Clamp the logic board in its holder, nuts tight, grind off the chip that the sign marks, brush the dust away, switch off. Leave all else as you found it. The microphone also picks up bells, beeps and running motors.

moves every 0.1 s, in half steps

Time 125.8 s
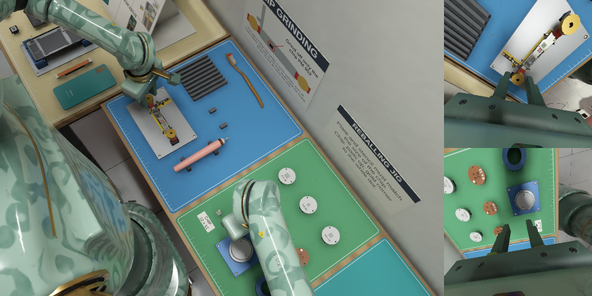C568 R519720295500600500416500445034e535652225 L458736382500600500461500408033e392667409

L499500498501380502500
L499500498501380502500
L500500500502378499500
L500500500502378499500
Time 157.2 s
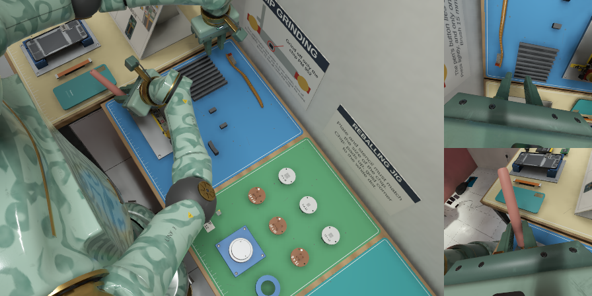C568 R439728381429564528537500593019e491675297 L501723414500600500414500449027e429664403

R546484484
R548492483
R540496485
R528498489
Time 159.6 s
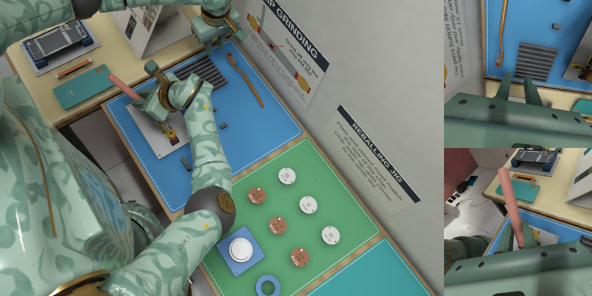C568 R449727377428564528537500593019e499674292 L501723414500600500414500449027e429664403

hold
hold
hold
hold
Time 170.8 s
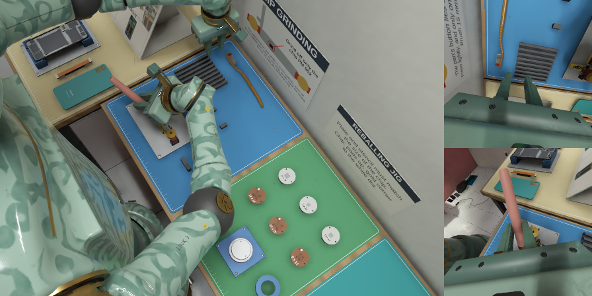C568 R450730377429564528537500593019e499675292 L501723414500600500414500449027e429664403

R498500501
hold
R498498501
hold
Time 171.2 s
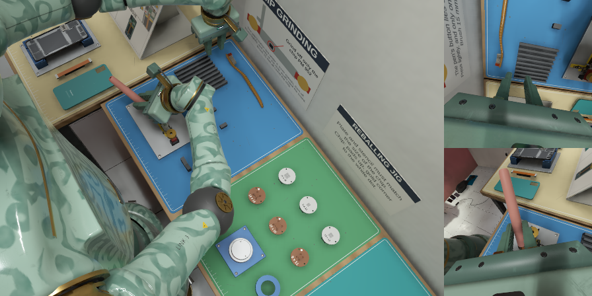C568 R450730377429564528537500593019e499675292 L501723414500600500414500449027e429664403

R501500502
hold
R502500499
hold
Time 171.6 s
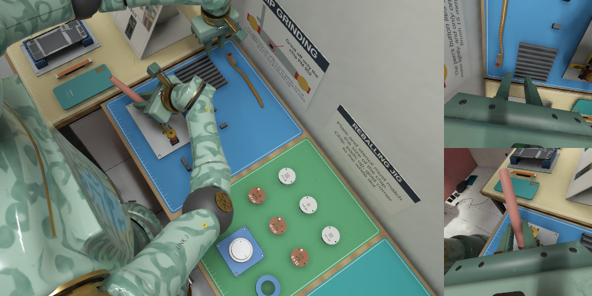C568 R451730377428564528537500593019e498675292 L501723414500600500414500449027e429664403

R501500497
hold
hold
R499500498
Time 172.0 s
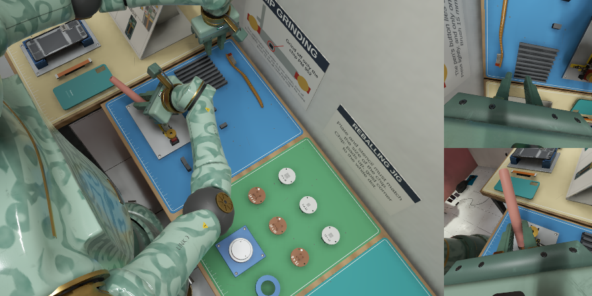C568 R451730377429564528537500593019e499675292 L501723414500600500414500449027e429664403

hold
R499500498
R496500497
hold
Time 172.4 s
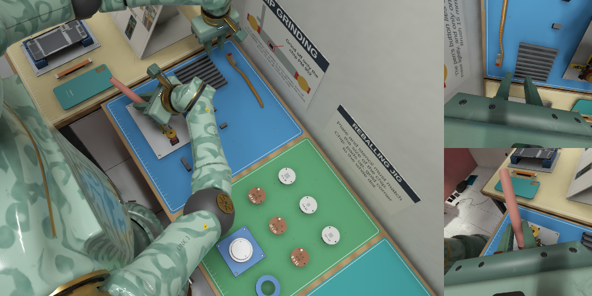C568 R450730376429564528537500593019e499675292 L501723414500600500414500449027e429664403

hold
R497500499
hold
hold
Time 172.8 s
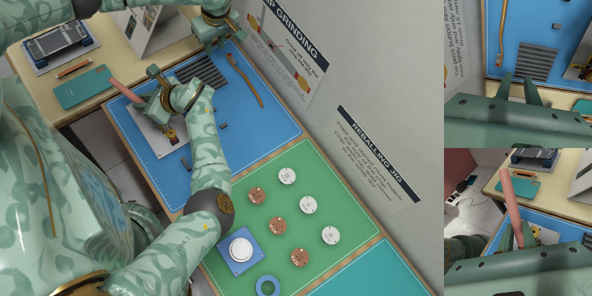C568 R450730376429564528537501593019e499675292 L501723414500600500414500449027e429664403

R499500498
R497498499
R497500499
hold
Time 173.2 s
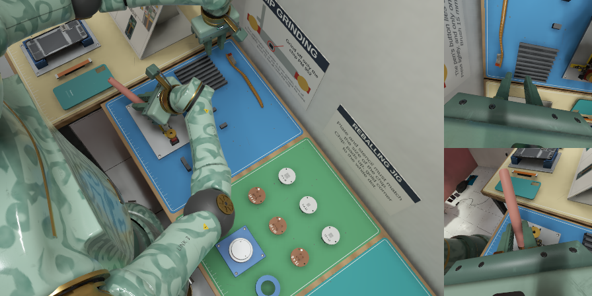C568 R450730376429564528537500593019e499675291 L501723414500600500414500449027e429664403

R498500501
hold
R498498501
R498498501
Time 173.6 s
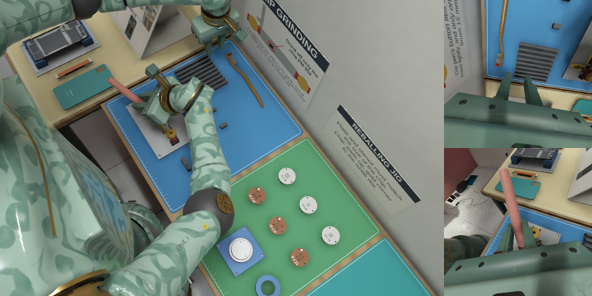C568 R450730376429564528537500593019e499675292 L501723414500600500414500449027e429664403

R498500501
R497500502
hold
hold
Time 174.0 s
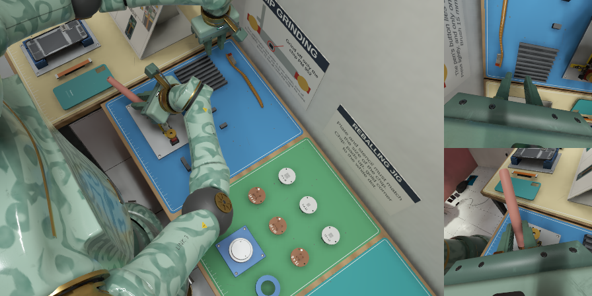C568 R449730377428564528537500593019e498675292 L501723414500600500414500449027e429664403

R500500500
R498502501
hold
R498500501
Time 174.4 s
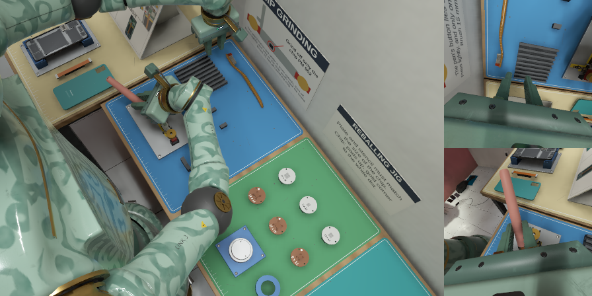C568 R449730377429564528537501593019e498675292 L501723414500600500414500449027e429664403

R499498503
hold
R498500501
hold
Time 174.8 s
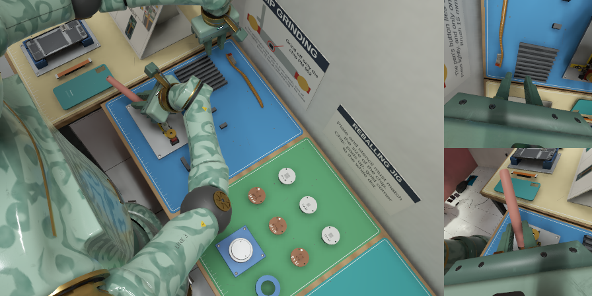C568 R449730377428564528537500593019e498675293 L501723414500600500414500449027e429664403

R500500500
R501500502
hold
R501500502
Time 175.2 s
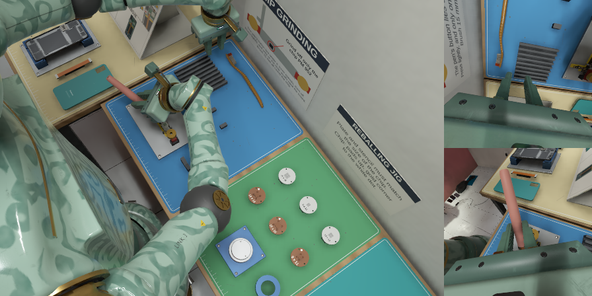C568 R449730378429564528537500593019e497675293 L501723414500600500414500449027e429664403

hold
hold
R501500502
hold
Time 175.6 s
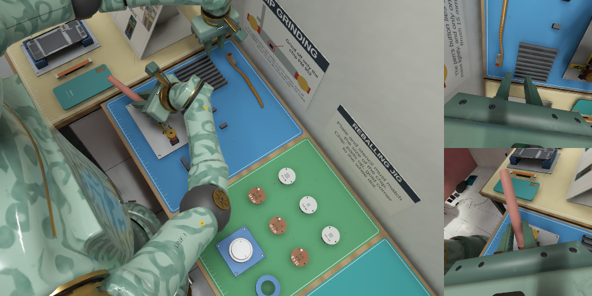C568 R450730378429564528537500593019e497674293 L501723414500600500414500449027e429664403

R503500501
hold
hold
hold
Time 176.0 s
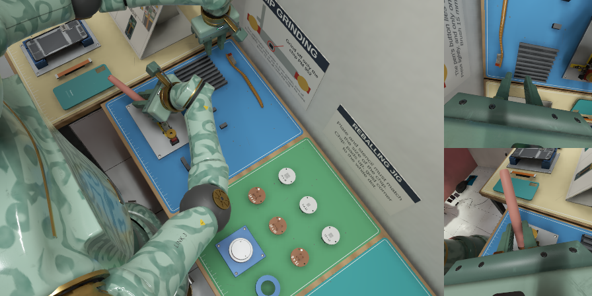C568 R450730378429564528537500593019e497674294 L501723414500600500414500449027e429664403

R501498497
hold
R499500498
R499500498
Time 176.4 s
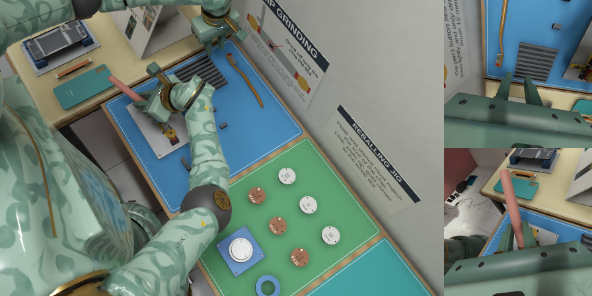C568 R450730378428564528537500593019e498674293 L501723414500600500414500449027e429664403

R499500498
hold
R499500498
hold
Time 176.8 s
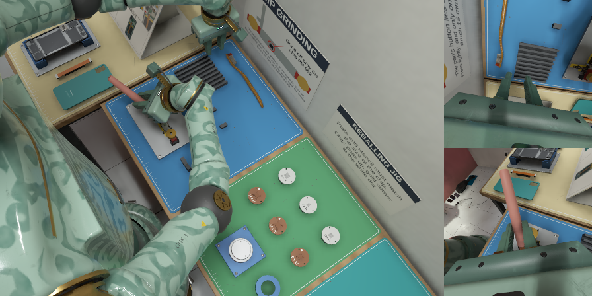C568 R450730378429564528537500593019e498675293 L501723414500600500414500449027e429664403

R496500497
hold
hold
hold
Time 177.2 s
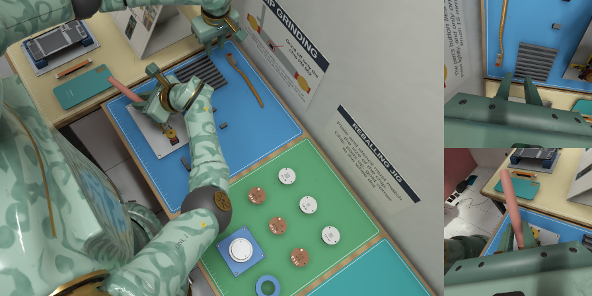C568 R450730377429564528537500593019e498675293 L501723414500600500414500449027e429664403

hold
hold
hold
R498500501
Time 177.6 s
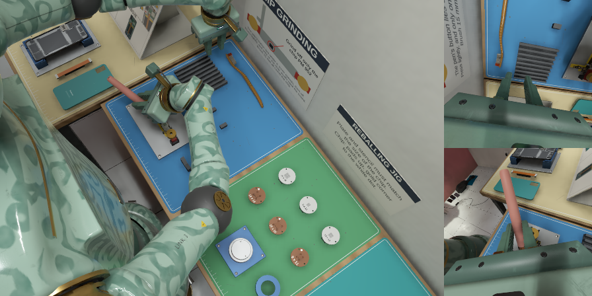C568 R450730377429564528537500593019e498675293 L501723414500600500414500449027e429664403

R499500503
hold
hold
hold
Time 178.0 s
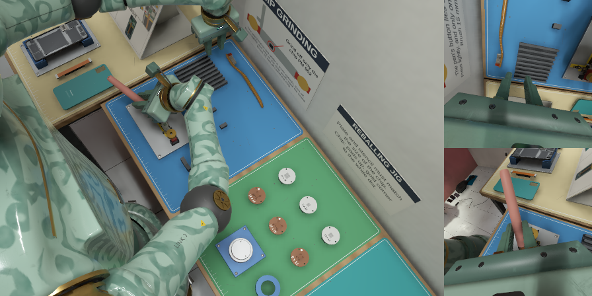C568 R450730378429564528537500593019e497675293 L501723414500600500414500449027e429664403

R501500502
R499500503
hold
R498498501
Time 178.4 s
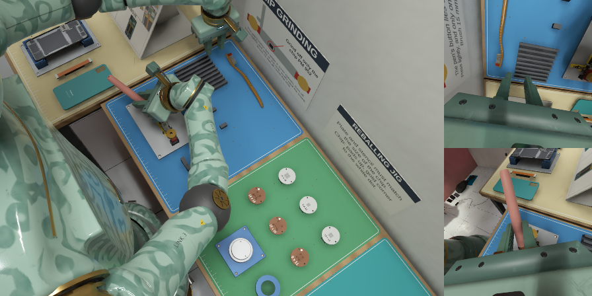C568 R450730378429564528537500593019e497674294 L501723414500600500414500449027e429664403

R498498501
hold
R497500499
hold
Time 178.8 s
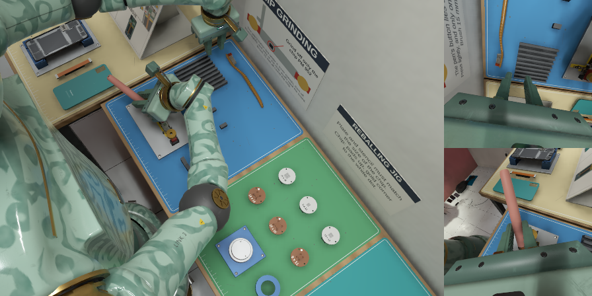C568 R449730378428564528537500593019e497674294 L501723414500600500414500449027e429664403

R497500499
R497502499
hold
R499500498
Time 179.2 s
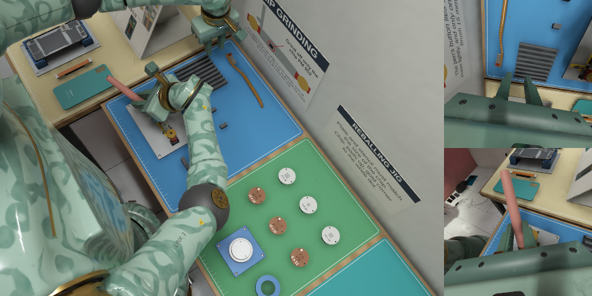C568 R449730378429564528537500593019e497674294 L501723414500600500414500449027e429664403

R499500498
R496500497
hold
hold
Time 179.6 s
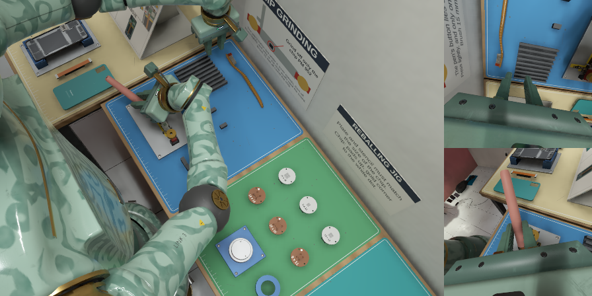C568 R449730378429564528537500593019e497675293 L501723414500600500414500449027e429664403

R497500499
hold
R499498498
R501498497
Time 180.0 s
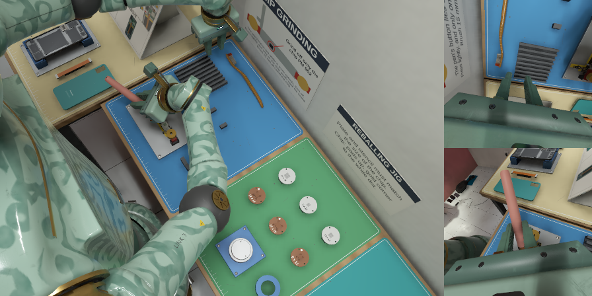C568 R449730378429564528537500593019e497675293 L501723414500600500414500449027e429664403

R501500497
hold
hold
R501500497
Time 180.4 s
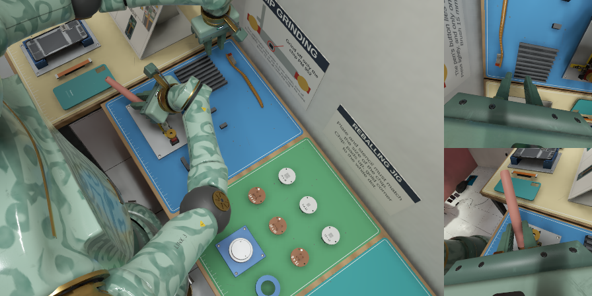C568 R449730377429564528537500593019e497675293 L501723414500600500414500449027e429664403

hold
hold
R501500497
hold
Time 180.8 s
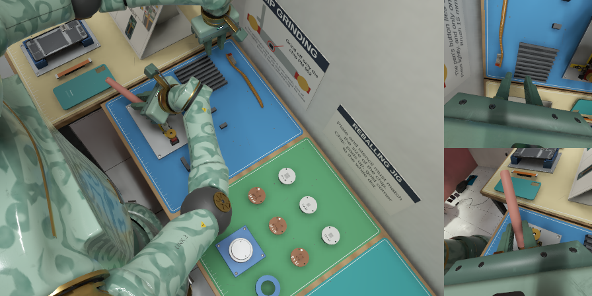C568 R449730377429564528537500593019e498675292 L501723414500600500414500449027e429664403

hold
hold
R502500499
R501500497
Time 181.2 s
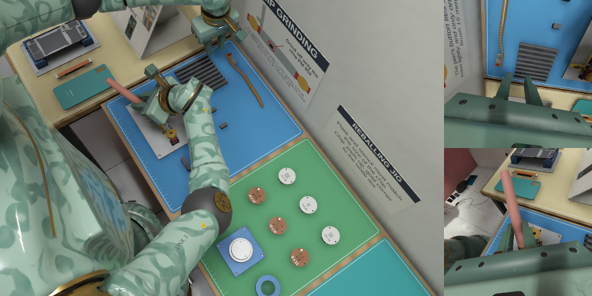C568 R449730377429564528537500593019e498675292 L501723414500600500414500449027e429664403

R501500497
hold
hold
R502498499
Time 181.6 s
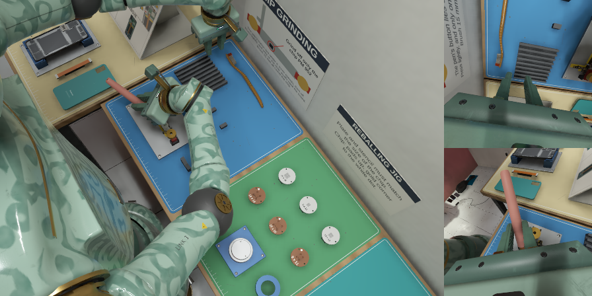C568 R449730376429564528537500593019e498675292 L501723414500600500414500449027e429664403

hold
R501500502
hold
R501500502
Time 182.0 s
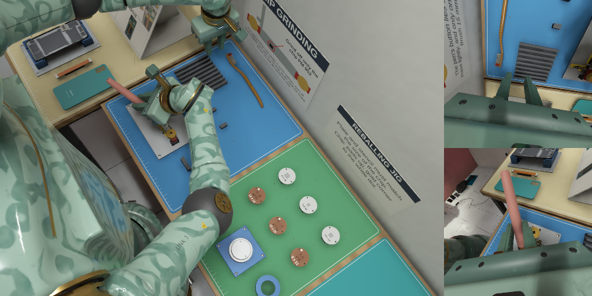C568 R450730377429564528537500593019e498675292 L501723414500600500414500449027e429664403

hold
hold
R502500499
R503500501
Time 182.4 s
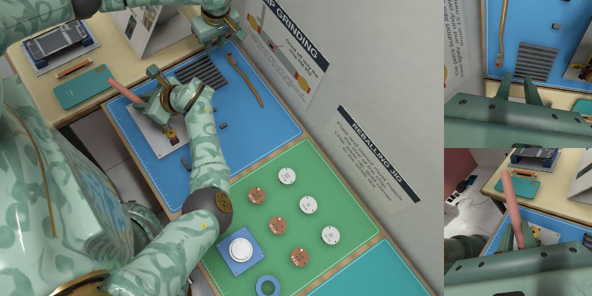C568 R450730377429564528537500593019e498675292 L501723414500600500414500449027e429664403

hold
hold
R498500501
hold
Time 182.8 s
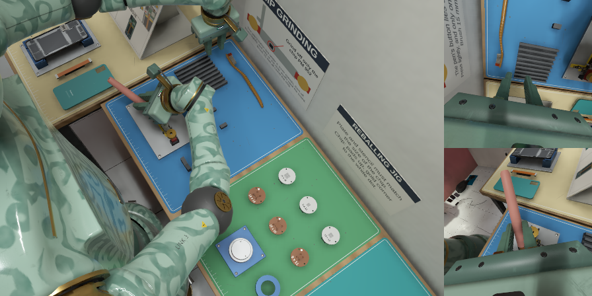C568 R450730377429564528537500593019e498675292 L501723414500600500414500449027e429664403

R498500501
hold
R498500501
hold
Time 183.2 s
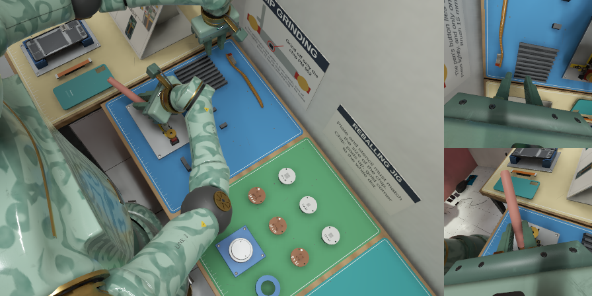C568 R450730377429564528537500593019e498675293 L501723414500600500414500449027e429664403

R498498501
R497498499
R497500499
hold
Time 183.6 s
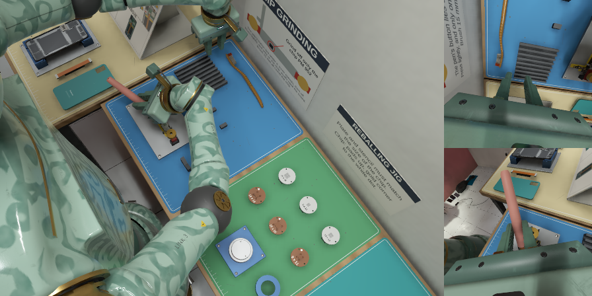C568 R450730377428564528537500593019e498675293 L501723414500600500414500449027e429664403

R497500499
R497500499
hold
hold
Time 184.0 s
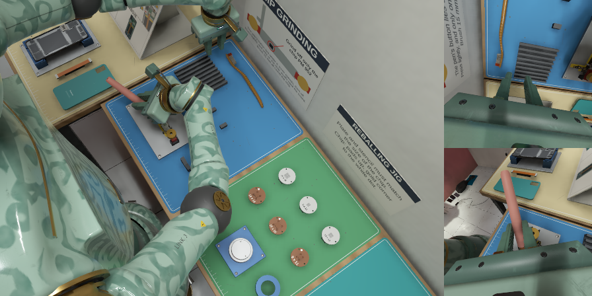C568 R449731377429564528537500593019e498675293 L501723414500600500414500449027e429664403

hold
hold
hold
hold
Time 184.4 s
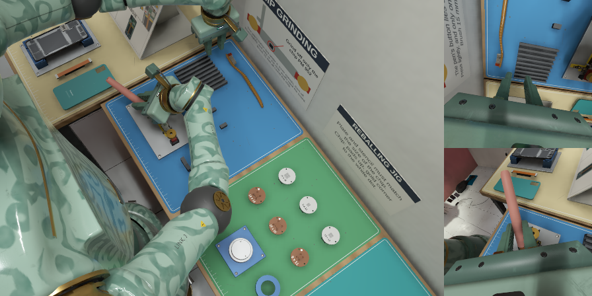C568 R449731377429564528537500593019e498675293 L501723414500600500414500449027e429664403

R498500501
R497500504
R499500503
hold
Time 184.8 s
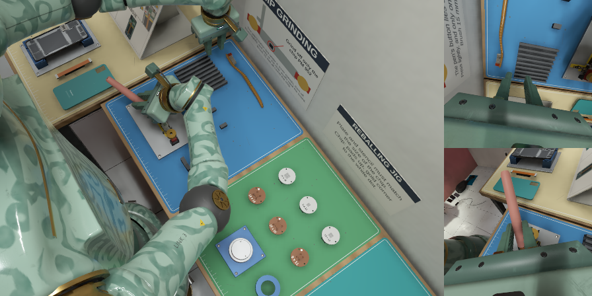C568 R449731378429564528537501593019e497675293 L501723414500600500414500449027e429664403

R500498500
R500498500
hold
R501500497
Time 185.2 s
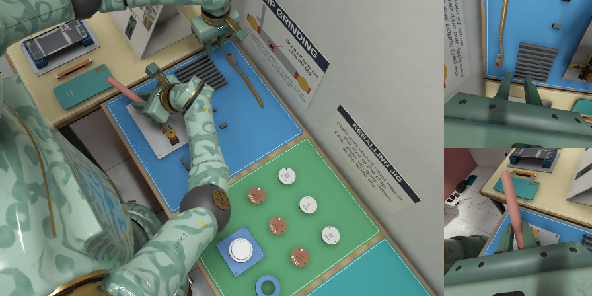C568 R450731378428564528537500593019e497675293 L501723414500600500414500449027e429664403

hold
hold
R499500498
hold
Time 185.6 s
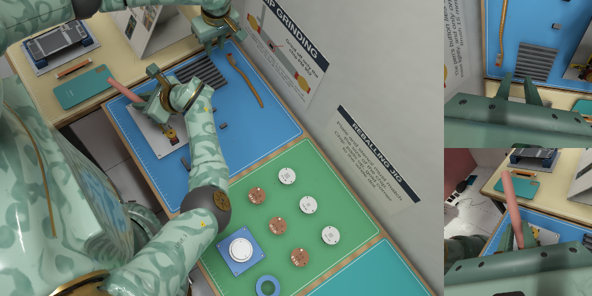C568 R450731377429564528537500593019e497675293 L501723414500600500414500449027e429664403

R499500498
R498500497
hold
R497500499
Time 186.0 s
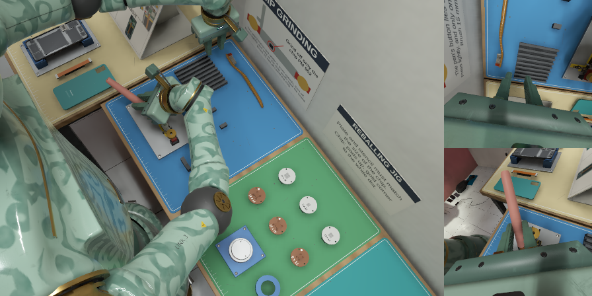C568 R449731377429564528537500593019e498675292 L501723414500600500414500449027e429664403

R497500499
hold
R499500498
R497500499
